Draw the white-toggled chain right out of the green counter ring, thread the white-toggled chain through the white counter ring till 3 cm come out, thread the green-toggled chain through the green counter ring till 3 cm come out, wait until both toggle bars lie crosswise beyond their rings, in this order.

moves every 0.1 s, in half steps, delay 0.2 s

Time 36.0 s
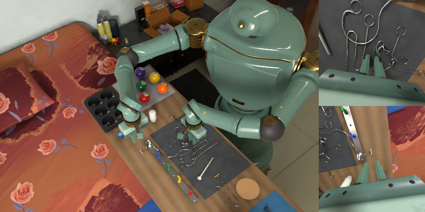C551 R457776426500600500418500442019e451727497 L517797433500600499440501580014e579724399

hold
L497500500
L495500497
L492500494
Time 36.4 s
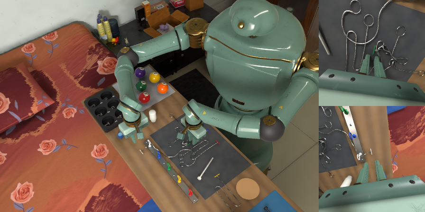C551 R457776426500600500418500442019e451727497 L517797433500600499440501580014e578725399

L492500494
L493502495
L495502497
hold
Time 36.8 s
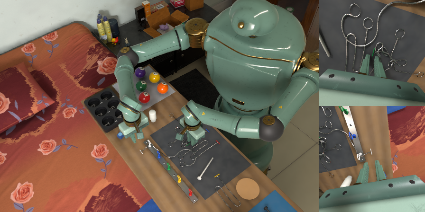C551 R457776426500600500418500442019e451727497 L516797432500600500440501580014e578725400

hold
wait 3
L497502497
L497502497498498501486
hold
